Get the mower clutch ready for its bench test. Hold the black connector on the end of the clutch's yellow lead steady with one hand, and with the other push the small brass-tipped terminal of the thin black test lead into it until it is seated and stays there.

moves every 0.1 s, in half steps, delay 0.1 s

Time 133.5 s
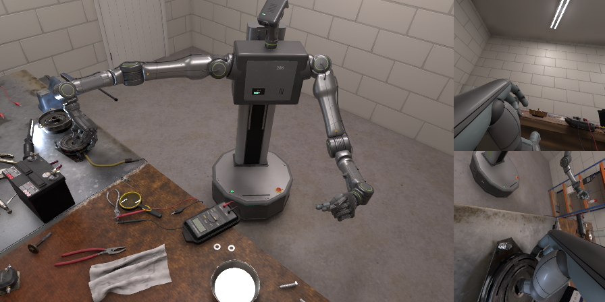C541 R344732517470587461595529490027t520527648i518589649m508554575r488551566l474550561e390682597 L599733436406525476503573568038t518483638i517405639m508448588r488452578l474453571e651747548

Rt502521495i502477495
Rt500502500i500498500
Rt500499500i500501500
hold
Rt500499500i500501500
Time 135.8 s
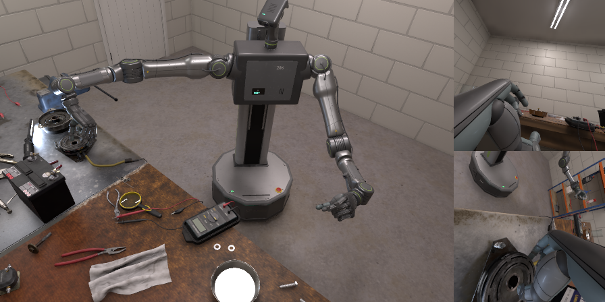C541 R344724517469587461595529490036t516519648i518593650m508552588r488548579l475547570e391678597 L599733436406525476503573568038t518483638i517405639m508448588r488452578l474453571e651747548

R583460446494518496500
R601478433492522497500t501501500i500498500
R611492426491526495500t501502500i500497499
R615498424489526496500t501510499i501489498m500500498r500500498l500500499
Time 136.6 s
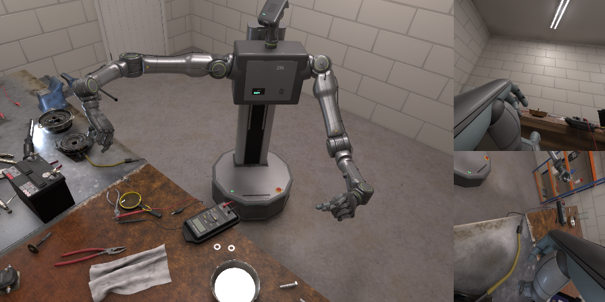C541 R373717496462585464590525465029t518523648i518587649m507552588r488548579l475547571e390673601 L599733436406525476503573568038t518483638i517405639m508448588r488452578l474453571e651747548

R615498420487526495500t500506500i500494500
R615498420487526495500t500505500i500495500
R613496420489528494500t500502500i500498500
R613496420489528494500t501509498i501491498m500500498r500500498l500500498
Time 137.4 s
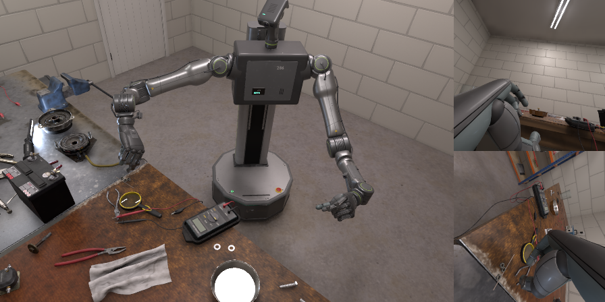C541 R407717471456583467577516438013t519534648i519577649m507551588r488548578l474546570e399700576 L599733436406525476503573568038t518483638i517405639m508448588r488452578l474453571e651748548

R614496422489528496500
R614496422489528496500l501500500
R613496420489526496500
R613498420489526496500
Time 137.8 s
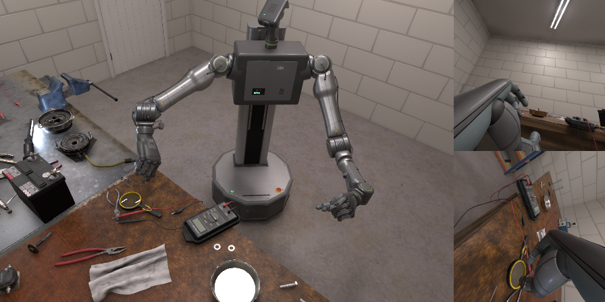C541 R428717456453583470565509424016t518532648i518579649m508552588r488548579l474546571e415713557 L599733436406525476503573568038t518483638i517405639m508448588r488452578l474453571e651748548

R611498421490526498500
R612500423490526498500
R606508430491522500500
R595518440493518499500
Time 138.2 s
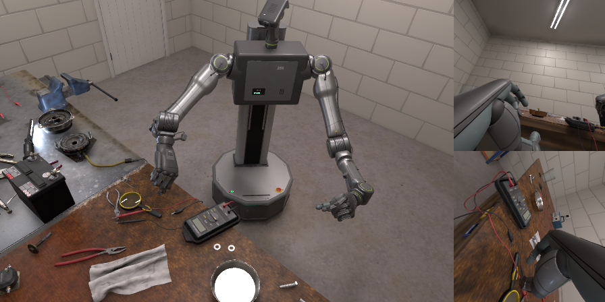C541 R444717444451583472554504416016t518532648i518579649m508552588r488548579l475546571e437722540 L599733436406525476503573568038t518483638i517405639m508448588r488452578l474453571e651748548

R579532452
R564542463
R541538479498502501500
R523522492
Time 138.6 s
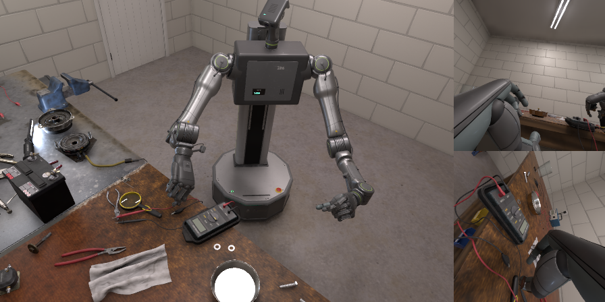C541 R460721433449582475545501411016t518532648i518579649m508552588r488548579l475546571e454727531 L599733436406525476503573568038t518483638i517405639m508448588r488452578l474453571e651748548

hold
hold
hold
hold
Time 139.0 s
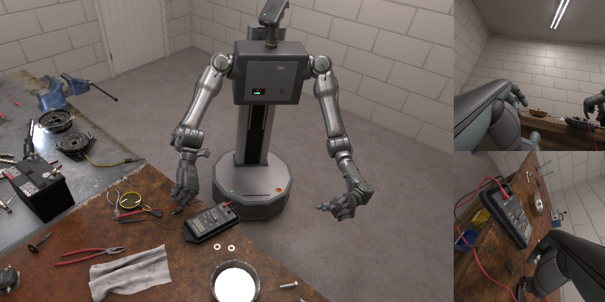C541 R463725432449582475545500411016t518532648i518579649m508552588r488548579l475546571e458729531 L599733436406525476503573568038t518483638i517405639m508448588r488452578l474453571e651748548

hold
R499498503
hold
R499498503
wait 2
R502512504
R504526503
R506540504500502500500
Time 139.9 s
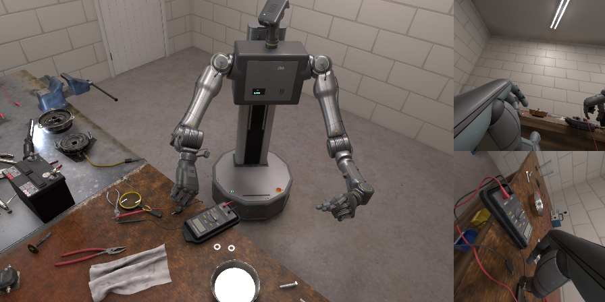C541 R463725432449582474545500411016t518532648i518579649m508552588r488548579l475546571e457729531 L599733436406525476503573568038t518483638i517405639m508448588r488452578l474453571e651748548

R506542504
R506534504
R504528503
R502520504
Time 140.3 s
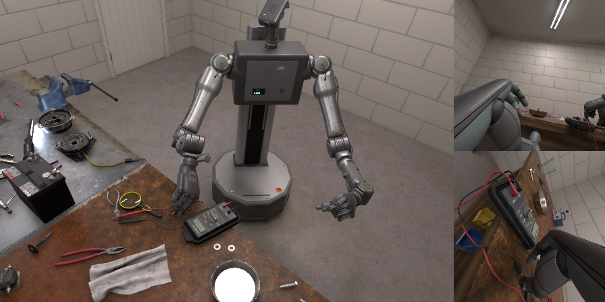C541 R464732432449582475544500410016t518532648i518579649m508552588r488548579l475546571e459734534 L599733436406525476503573568038t518483638i517405639m508448588r488452578l474453571e651748548

R501518502
hold
hold
R501500502500502500500
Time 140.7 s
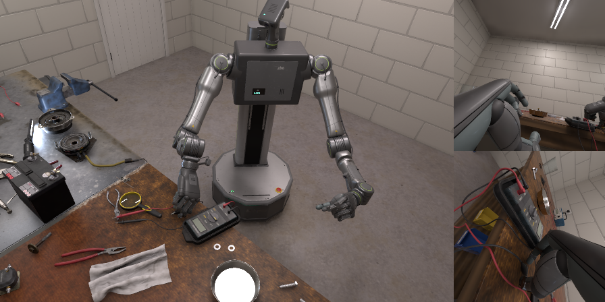C541 R464736432449582475544500410016t518532648i518579649m508552588r488548579l475546571e459736535 L599733436406525476503573568038t518483638i517405639m508448588r488452578l474453571e651748548

hold
hold
hold
Ri499501500
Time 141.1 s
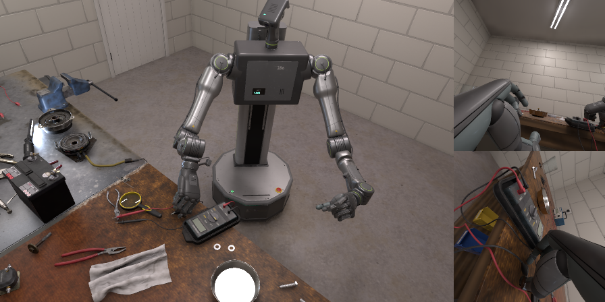C541 R464736432448582475543500410016t518532648i518579649m508552588r488548579l475546571e460736535 L599733436406525476503573568038t518483638i517405639m508448588r488452578l474453571e651748548

Rt500503500i499498500
Rt500506500i500495500
Ri501494500
Rt501506500i501493500
Rt500505500i501493500
Rt500505500i501492500
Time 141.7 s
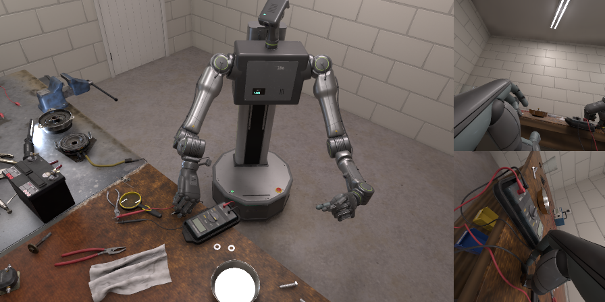C541 R464736432448582475543500410008t518538648i518576650m508551588r488548579l475546571e460736535 L599733436406525476503573568038t518483638i517405639m508448588r488452578l474453571e651748548

Rt500505500i501491499
Rt500505500i501491499
Rt500503499i501494498
Rt501507497i502490497m500500498r500500498l500500498
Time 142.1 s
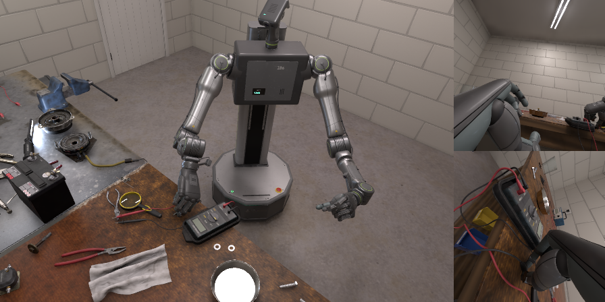C541 R464735432448582475543500410001t518542649i518570651m508551588r488548579l475546571e460736535 L599733436406525476503573568038t518483638i517405639m508448588r488452578l474453571e651748548

Rt501511496i502487496m500500496r500500496l500500497
Rt501512496i502486496l501500497
Ri502486495m500500496r500500496l501501497
Rm500500496r500500497l501501497
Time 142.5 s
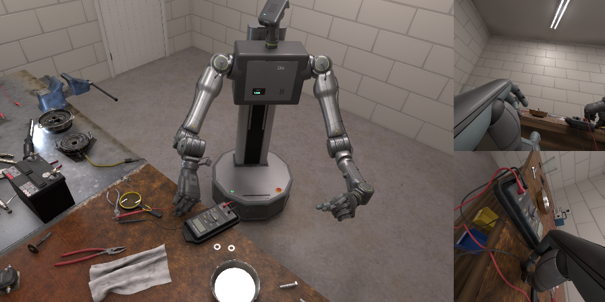C541 R464735432448582475543500410000t518543648i519569650m508552585r488548575l475546568e460736535 L599733436406525476503573568038t518483638i517405639m508448588r488452578l474453571e651748548

Rt501510497m500500496r500500497l501501497
Rm500500496r500501497l500501497
hold
Ri502487496m500500496r500501497l500500497
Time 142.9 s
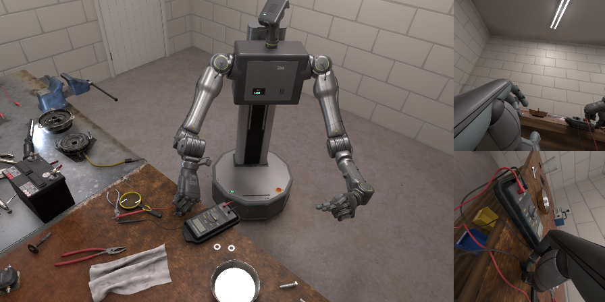C541 R464735432448582475543500410000t518543648i519569650m508552580r489548571l475548564e460736535 L599733436406525476503573568038t518483638i517405639m508448588r488452578l474453571e651748548

hold
Rm500501497r499501497l500501498
R499498503
R499492503
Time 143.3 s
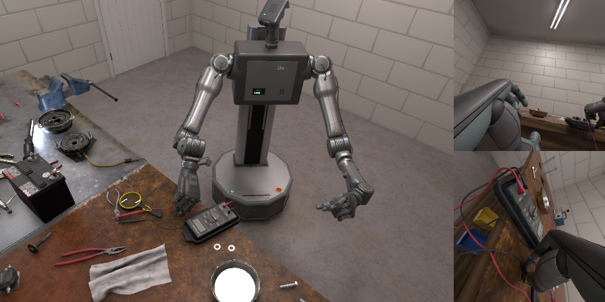C541 R464735432448582475543500410000t518543648i519569650m508553576r488549568l474549561e460736535 L599733436406525476503573568038t518483638i517405639m508448588r488452578l474453571e651748548

R500482504t501511497m500501499r500502499l500501499
R498470505t501509497i502489496
R499456507t501506498i501493497
R497446508t501505498i501494498m500499502r500500502l501499502
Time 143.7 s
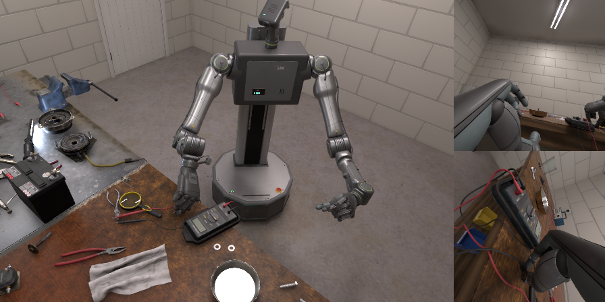C541 R464733432448582476543500410001t518542648i519568650m508554575r488551567l474550560e459735534 L599733436406525476503573568038t518483638i517405639m508448588r488452578l474453571e651748548

R499450507t501506498m500499503
R500466504m500499503r500499503l501499503
hold
hold
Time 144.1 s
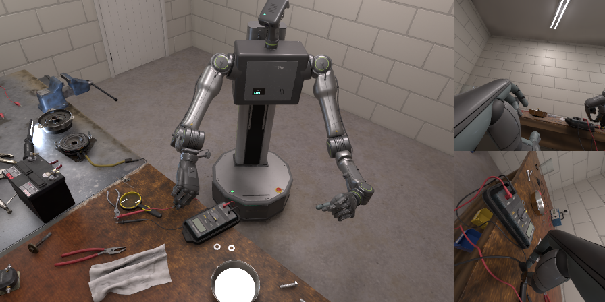C541 R463726433448582475543500410001t518542648i519569650m508553578r488550570l474549563e458731532 L599733436406525476503573568038t518483638i517405639m508448588r488452578l474453571e651748548

hold
hold
hold
hold
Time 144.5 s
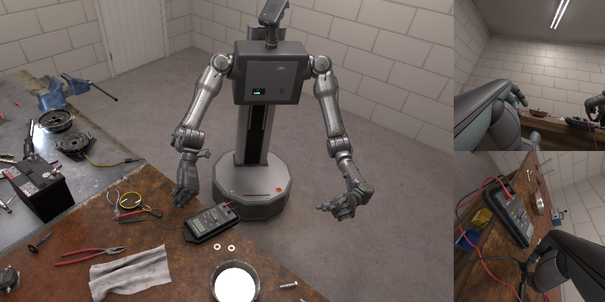C541 R463726433448582476543501410001t518542648i519569650m508553578r488550570l474549564e458730532 L599733436406525476503573568038t518483638i517405639m508448588r488452578l474453571e651748548

hold
hold
hold
hold
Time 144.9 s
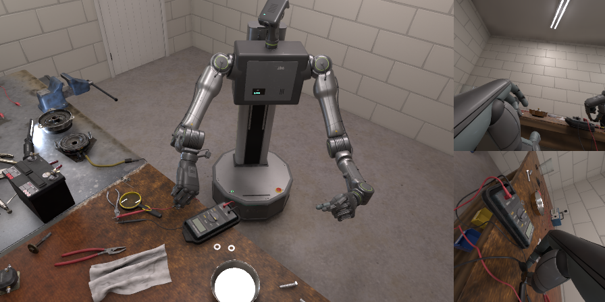C541 R463726433448582476543500410001t518542648i519569650m508553578r488550570l474549564e458730532 L599733436406525476503573568038t518483638i517405639m508448588r488452578l474453571e651748548

hold
hold
hold
hold
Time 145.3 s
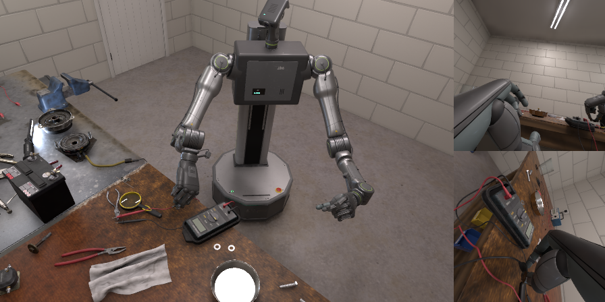C541 R463726433448582476543500410001t518542648i519569650m508553578r488550570l474549564e458730532 L599733436406525476503573568038t518483638i517405639m508448588r488452578l474453571e651748548

hold
hold
hold
hold
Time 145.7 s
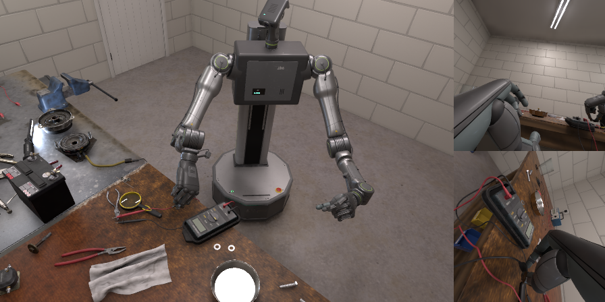C541 R463726433448582476543500410001t518542648i519569650m508553578r488550570l474549564e458730532 L599733436406525476503573568038t518483638i517405639m508448588r488452578l474453571e651748548

hold
R497496508
R475492532501496497500
R450486559502492495500
R430482582503488492500m500500501
R421480590505488491500t501508498i501492498
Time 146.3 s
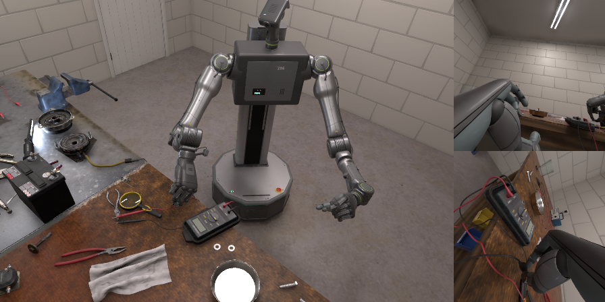C541 R460725436449583475545500411001t518542648i519569650m508553578r488550570l474549564e453730534 L599733436406525477503573568038t518483638i517405639m508448588r488452578l474453571e651748548

R420482593506488489500i501491497m500500499r500501499l500500499
R419484591506488489500t502510498i502490497m500501497r500501498l500501498
R413488592506486489500t502511497i502489496r500501497
R407490593506486489500t502512496i502488496m500500498l500501498
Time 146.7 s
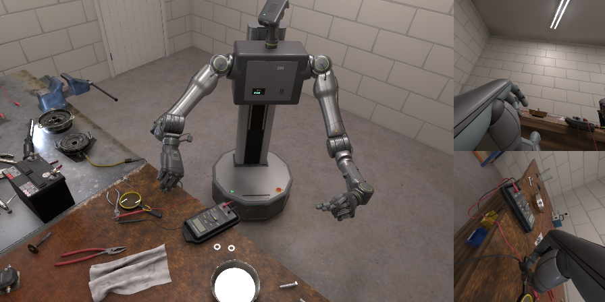C541 R447723451456586473551500414001t518542648i519568650m508553578r488550569l474549563e430726547 L599733436406525476503573568038t518483638i517405639m508448588r488452578l474453571e651748548

R400492593505486487500m500500498
R400494593503488488500t501511497
R398494592503488488500r499501499
R399494592503486488500
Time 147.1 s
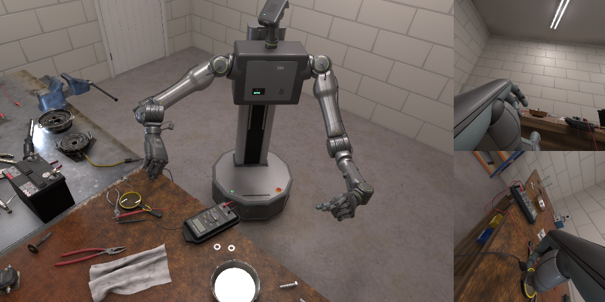C541 R432722465463589472558498419000t519543648i519568650m508554575r488551567l474550561e407714569 L599733436406525477503573568038t518483638i517405639m508448588r488452578l474453571e651748548

R396494589503486488500
R393496583500486487500
R388500564499484487500
R383502537494484487500
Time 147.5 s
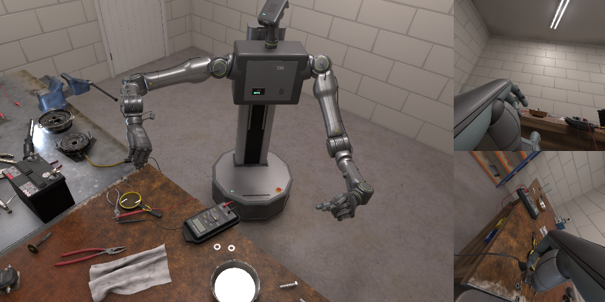C541 R415722480472591470564495424001t518543648i519568650m508554575r488551567l474550561e392692594 L599733436406525476503573568038t518483638i517405639m508448588r488452578l474453571e651747548

R382508507489484490500
R384512484484484490500
R389514471483482492500
R395516465483482492500
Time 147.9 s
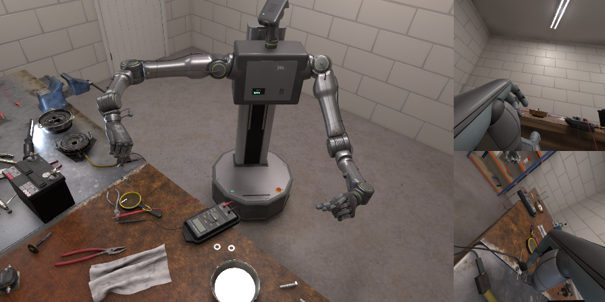C541 R398723483480591465570488430001t518543648i519568650m508554575r488551567l474550561e390683601 L599733436406525476503573568038t518483638i517405639m508448588r488452578l474453571e651747548

R403518464484484494500
R412520464485486496500 L504498503
R423520468486490498500
R433520470488492499500
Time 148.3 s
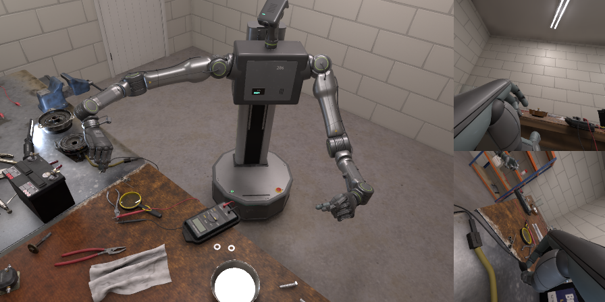C541 R379727476490588453576477439000t518543648i519568650m508554575r488551567l474550561e393695590 L599733436406525476503573568038t518483638i517405639m508448588r488452578l474453571e651747548

R443522474489494501500
R449522476490496502500
R462522480493496503500
R474518488495498503500t501510497i501490497
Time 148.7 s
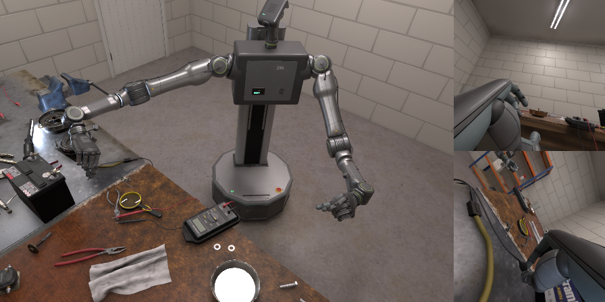C541 R368731470493584447578471445000t519543648i519568650m508554575r488551567l474550561e399698576 L599733436406525476503573568038t518483638i517405639m508448588r488452578l474453571e651747548

R489516494t501512496i501489496
R496516500t501511497i502489497
R501512502t501507498i501492498
Rt501505498i501494498m500500502r500499501l501499501
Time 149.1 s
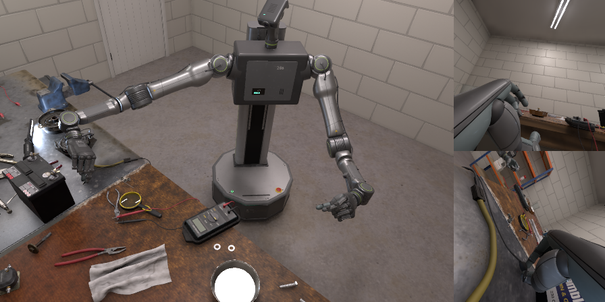C541 R364734468493583444579470446000t519543648i519569650m508554575r488551567l474550561e403696567 L599733436406525476503573568038t518483638i517405639m508448588r488452578l474453571e651747548

Rt501505499i501492498m500499503r500499502l501499502
Rt501506498i501491497
Rt502508498i502489497m499500500
R502502504t502509497i502488496r500501499l500500499
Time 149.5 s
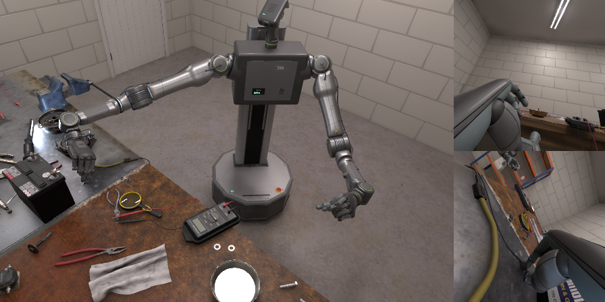C541 R364735468493583444579471446000t518544648i519570650m508553577r488550569l474549562e403696567 L599733436406525476503573568038t518483638i517405639m508448588r488452578l474453571e651747548

Rt502510497i502488496m500501498r500501498l500501499
Ri502487496l500501499
hold
Rm500500499
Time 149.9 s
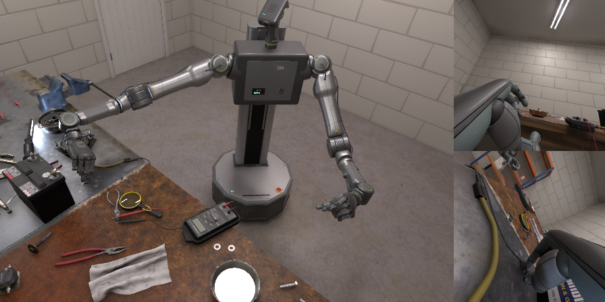C541 R364735468493583444579471446000t518544647i519569650m508554576r488551567l474550561e403696566 L599733436406525476503573568038t518483638i517405639m508448588r488452578l474453571e651747548

Rr500500499l501500499
Rt502508498i502489497l500500499
Rt501503499i501495499l501500500
Rt500499500i499500500r500500501l500500501
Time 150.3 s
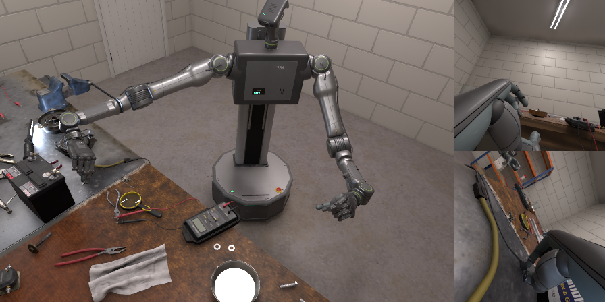C541 R364735468493583444579471446000t518544647i519569650m508554575r488551567l474550561e403696566 L599733436406525476503573568038t518483638i517405639m508448588r488452578l474453571e651747548

Ri500500499
Ri500500499
Rt500498500i500500499
Rt501496501i500501500
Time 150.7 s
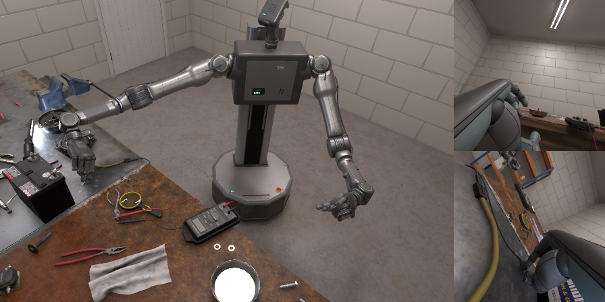C541 R364735467493583444579471446001t517544647i519572650m508554575r488551568l473550561e403696566 L599733436406525476503573568038t518483638i517405639m508448588r488452578l474453571e651747548

Rt501494501i500502500m500500501
Rt501493501i500502500
Rt501493501
Rt501493501
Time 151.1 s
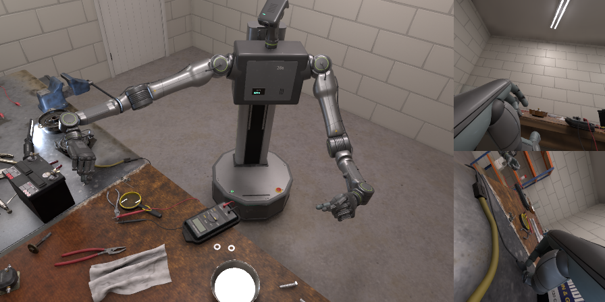C541 R364735467493583444579471446003t517543647i519574650m508554576r488551568l473550561e404696566 L599733436406525476503573568038t518483638i517405639m508448588r488452578l474453571e651747548

R503498505t501489501i499504499m500498503r500499502l500499502
R503496505t502489502i500501500m500499506r500500504l501498505
Rt502485502i499503500m500498508r500498507
Rt503484502i500504500m500500505r500499505l501498506
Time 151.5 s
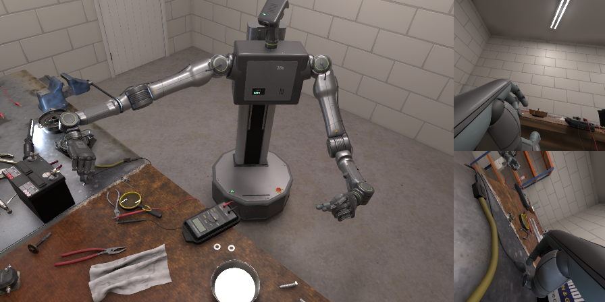C541 R364735467493583444579471446008t517539646i518576650m508553578r488550569l473549563e403696566 L599733436406525476503573568038t518483638i517405639m508448588r488452578l474453571e651747548

Rt503485501i500503499m499501504
Rt503487501m499500503r500500502l501499503
Rm500500503r500500502l501500502
Rm500500502r500500502
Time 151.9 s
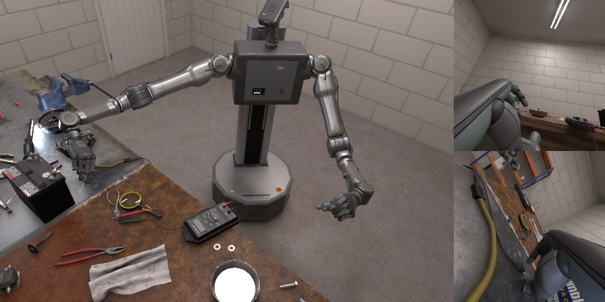C541 R364734467493583444579471446020t516529647i518579649m507552585r488549575l474547569e403696566 L599733436406525476503573568038t518483638i517405639m508448588r488452578l474453571e651747548

Rt504491502m500500502r500499502
Rt505492502
Rr500499501
Rt505493502
hold
Rt505493502
hold
Rt506493501
Rt506494501
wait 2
R504488505
R506468504t506494501
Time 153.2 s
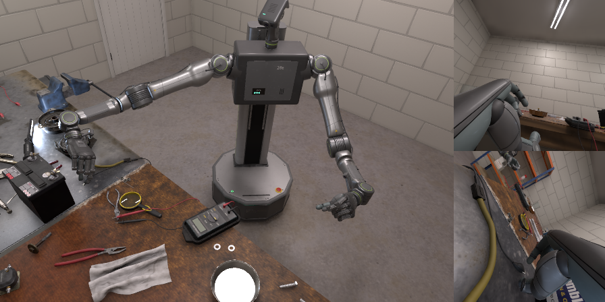C541 R364734467492583444579471446019t517529648i518580649m507552588r488548578l475547571e403696566 L599733436406525476503573568038t518483638i517405639m508448588r488452578l474453571e651747548

R514444502
R528428498502502499500t500497499i499503500 L502496504
R555432490505504497500t496500499i499505500
R581446480510506498500t496504499i500502500
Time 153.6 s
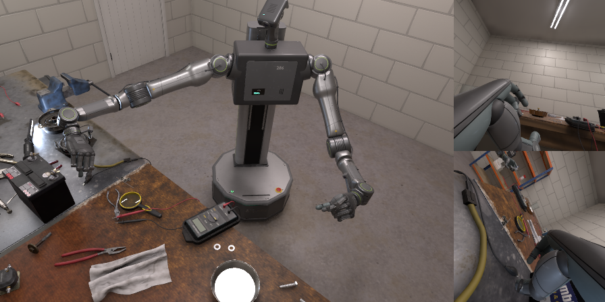C541 R365727467493583445579471446025t523523649i518581649m507552588r488548578l475547571e401694569 L599733436406525477503573568038t518483638i517405639m508448588r488452578l474453571e651747548

R605462470514506496500t497501499i500504500
R620470463515508495500t499501500i500502500
R628472462514508493500t499496500i500505500
R630474461514508493500t500499500i500501500
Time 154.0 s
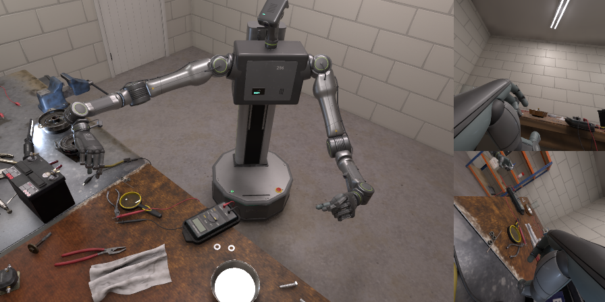C541 R380720463492587452576474441026t518525648i518585649m507552588r488548578l475547571e400696573 L599733436406525476503573568038t518483638i517405639m508448588r488452578l474453571e651747548

R630476461514508493500t500496500i500504500
R629476459515508495500t500499500i500501500
R631476458517508494500t500496500i500504500
R631474458517510494500t500499500i500501500
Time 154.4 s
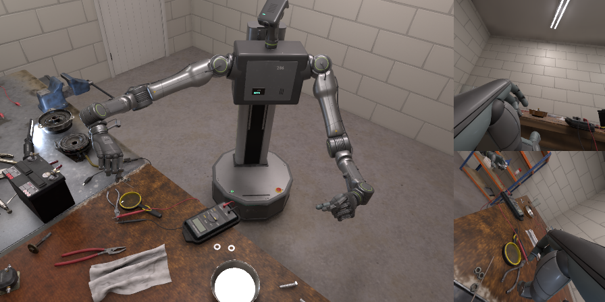C541 R401717456493592460573478435031t518522648i518589649m507552588r488548578l475547571e403700568 L599733436406525476503573568038t518483638i517405639m508448588r488452578l474453571e651747548

R631476458517510494500t500496500i500504500
R628478457515510495500t500499500i500501500
R627482456515508495500t500496500i500504500
R627484451515508495500t500499500i500501500
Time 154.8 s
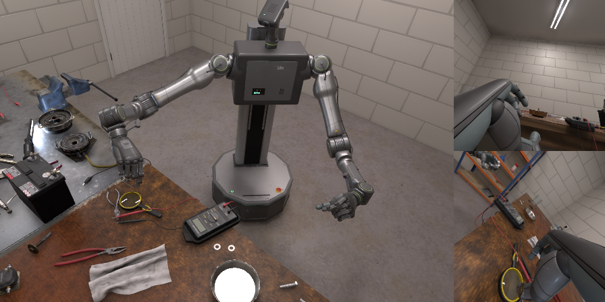C541 R423714449493595470568483429036t518519648i518592649m507552588r488548578l475547571e412703556 L599733436406525476503573568038t518483638i517405639m508448588r488452578l474453571e651748548

R628488448515508495500t500496500i500504500
R627492445515508495500t500499500i500501500
R626496443515508495500t500496500i500504500
R626498443515508495500t500494500i500506500
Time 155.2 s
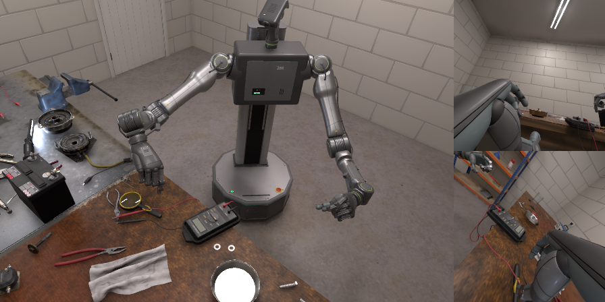C541 R444712441495598480564488424040t518516648i518595649m507552588r488548578l475547571e426706541 L599733436406525476503573568038t518483638i517405639m508448588r488452578l474453571e651748548

R626498443515510495500t500491500i500509500
R624498444515510495500t500489500i500510500
R623498442515508495500t500489500i500511500
R623500442516508497500t500489500i500511500
